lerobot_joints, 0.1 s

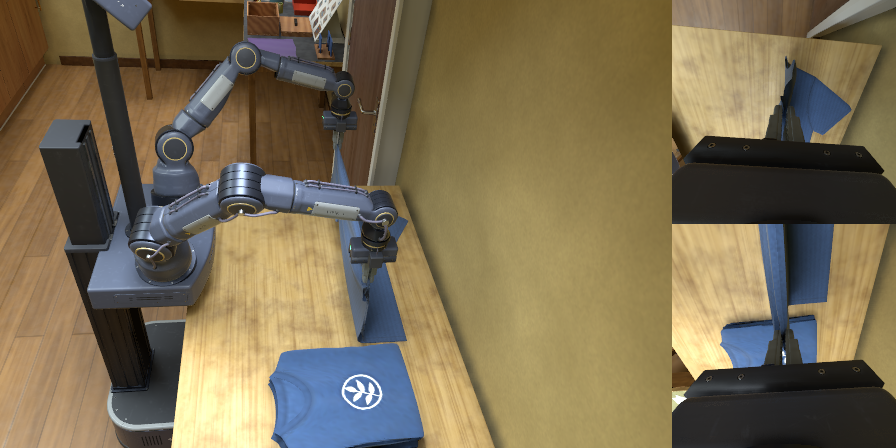R joints 10 41 9 63 -26 77 -87, 586 -308 264, 0 0 -100, 100 0 0, 5. L joints 10 41 9 62 -27 77 -88, 586 312 263, 0 0 -100, 100 -1 0, 6. Torso joints 579. Base. Camera 309 -1176 1206, 15 74 -65, 99 -13 9
{"right_j1.pos": 9.7, "right_j2.pos": 40.7, "right_j3.pos": 8.8, "right_j4.pos": 62.8, "right_j5.pos": -26.5, "right_j6.pos": 76.7, "right_j7.pos": -87.1, "right_grip.pos": 4, "left_j1.pos": 10.2, "left_j2.pos": 41.0, "left_j3.pos": 9.0, "left_j4.pos": 62.3, "left_j5.pos": -26.5, "left_j6.pos": 76.9, "left_j7.pos": -87.8, "left_grip.pos": 5, "t1.pos": 579.4, "forward.pos": 0.0, "left.pos": 0.0, "turn_left.pos": 0.0}

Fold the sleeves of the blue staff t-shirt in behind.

{"right_j1.pos": 9.5, "right_j2.pos": 41.2, "right_j3.pos": 8.8, "right_j4.pos": 61.7, "right_j5.pos": -26.6, "right_j6.pos": 77.3, "right_j7.pos": -87.3, "right_grip.pos": 6, "left_j1.pos": 9.9, "left_j2.pos": 41.4, "left_j3.pos": 8.9, "left_j4.pos": 61.0, "left_j5.pos": -26.6, "left_j6.pos": 77.7, "left_j7.pos": -87.9, "left_grip.pos": 6, "t1.pos": 579.4, "forward.pos": 0.0, "left.pos": 0.0, "turn_left.pos": 0.0}
